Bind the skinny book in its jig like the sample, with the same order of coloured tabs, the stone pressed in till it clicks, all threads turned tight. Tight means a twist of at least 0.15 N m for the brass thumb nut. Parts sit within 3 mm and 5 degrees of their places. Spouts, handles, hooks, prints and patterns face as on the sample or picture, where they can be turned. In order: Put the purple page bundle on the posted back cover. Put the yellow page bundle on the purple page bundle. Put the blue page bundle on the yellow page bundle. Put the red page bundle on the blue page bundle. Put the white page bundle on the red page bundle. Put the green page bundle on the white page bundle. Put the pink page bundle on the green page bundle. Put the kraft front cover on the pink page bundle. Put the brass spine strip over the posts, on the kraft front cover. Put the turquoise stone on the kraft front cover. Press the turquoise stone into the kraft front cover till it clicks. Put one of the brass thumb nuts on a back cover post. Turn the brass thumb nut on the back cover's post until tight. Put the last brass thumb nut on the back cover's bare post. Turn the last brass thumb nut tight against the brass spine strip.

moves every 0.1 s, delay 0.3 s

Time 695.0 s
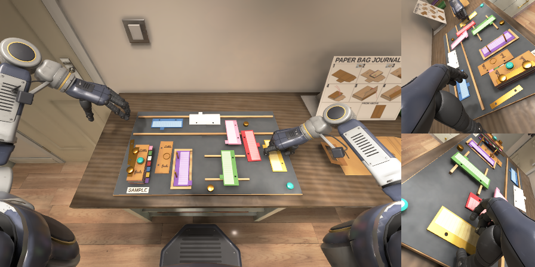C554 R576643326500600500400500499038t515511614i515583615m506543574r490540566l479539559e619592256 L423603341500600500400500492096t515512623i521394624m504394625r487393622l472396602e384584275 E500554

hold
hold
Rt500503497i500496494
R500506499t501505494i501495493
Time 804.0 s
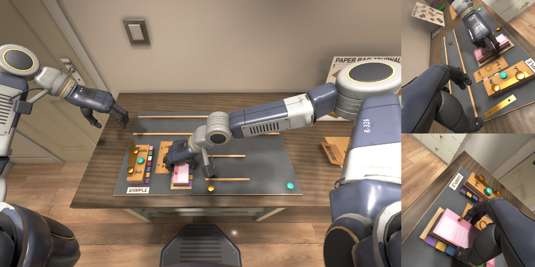C554 R483635310499600500400499500050t514515624i524579626m506579626r490542557l478542552e581552312 L427603333500600500400500491063t515492624i524414625m507414626r490459566l479461559e383586269 E500554

R501499499 Li499499500m500501500
Lt500505501i498494501m499512496
Lt500512500i495487500m498530481
Lt500517499i494484499m499536463
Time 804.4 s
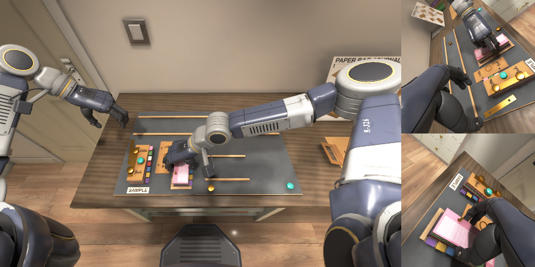C554 R483635310499600500400499500050t515515624i524579625m506579626r490542557l478542552e581552312 L427603333500600500400500491063t515492624i524414625m507414626r490459566l479461559e383586269 E500554

Lt500515498i493487497m501527461
Li496493498m501512473
hold
Lm500502493
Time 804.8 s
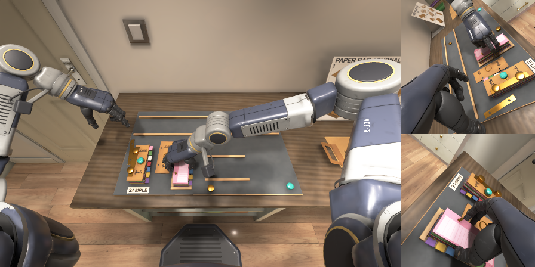C554 R483634310499600500400499500050t515515624i524579625m506579626r490542557l478542552e581552312 L427603333500600500400500491068t515507624i518398625m505450597r490459566l479461559e383586269 E500554

Rt500508499 Lm500500495
Rt500504500i500498500m500498500 Lt501492502i500508502
R501499499t501500500i500499500m500499500 Lt501488502i500512502
Rt500498500i500502500m500502500 Lt500488501i500512501
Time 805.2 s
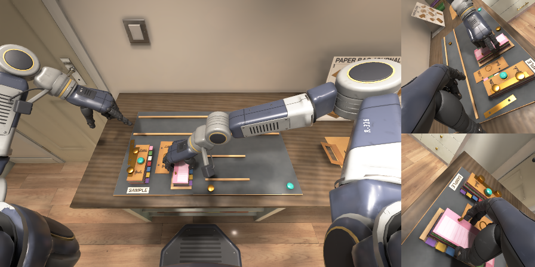C554 R483634310499600500400499500050t515515624i524579625m506579626r490542557l478542552e581552312 L427603333500600500400500491072t515512623i515394624m506457577r490459566l479461559e383586269 E500554

Rt500497500i500503500m500503500 Lt500490498i500512494
R501499498t500497500i500504500m500504500 Lt500491493i500511489
Rt500495500i500505500m500505500r500500502l500499501 Lt500489486i501512483
Rr500499504l500498503 Lt500489484i501510487
